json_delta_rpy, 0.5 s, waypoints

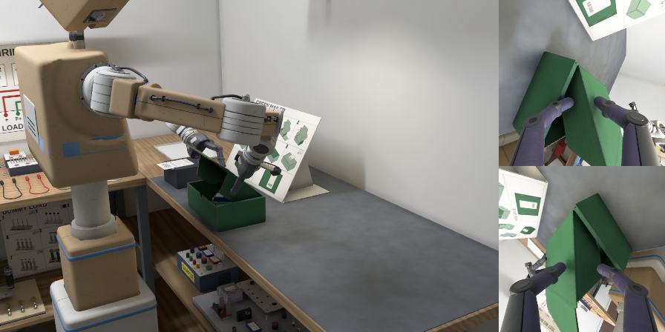R 386 -144 141, 3 71 -70, -66 -51 -55, 48, tips 0 -33 145, 0 32 146. L 422 66 111, 22 -80 -56, 42 -44 79, 31, tips 0 27 146, 0 -21 146. Base. Camera -288 -1464 659, 45 84 -30, 88 -48 -2

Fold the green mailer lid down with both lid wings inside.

{"right": {"position": {"x": 7.3, "y": -2.6, "z": 73.1}, "rotation": {"roll": -3.4, "pitch": -3.2, "yaw": 2.9}, "grip": 0.27, "thumb": {"thumb_x": 0.0, "thumb_y": 7.1, "thumb_z": 0.9}, "index": {"index_x": 0.0, "index_y": -6.1, "index_z": 1.0}}, "left": {"position": {"x": 0.0, "y": -0.6, "z": -7.4}, "rotation": {"roll": 0.5, "pitch": -0.2, "yaw": 0.0}, "grip": 0.43, "thumb": {"thumb_x": 0.0, "thumb_y": -1.5, "thumb_z": 0.5}, "index": {"index_x": 0.0, "index_y": -24.9, "index_z": 3.1}}, "base": {"forward": 0.1, "left": 0.0, "turn_left": 0.0}}
